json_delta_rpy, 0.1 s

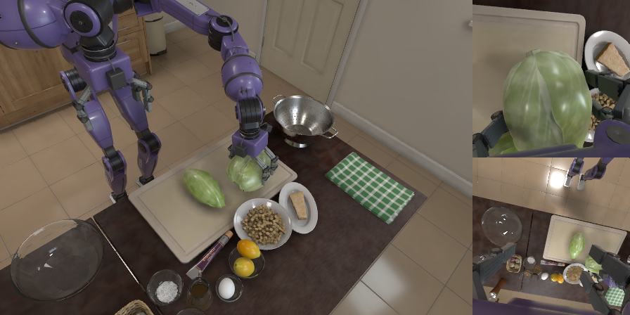R 616 -220 1186, 0 0 -100, 0 100 0, 128. L 771 124 863, 14 3 -99, 96 22 14, 128. Camera 1232 -443 1714, -47 49 -74, 68 73 6

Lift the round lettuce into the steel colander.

{"left": {"position": {"x": -1.8, "y": 8.6, "z": 9.0}, "grip": 0.92}}
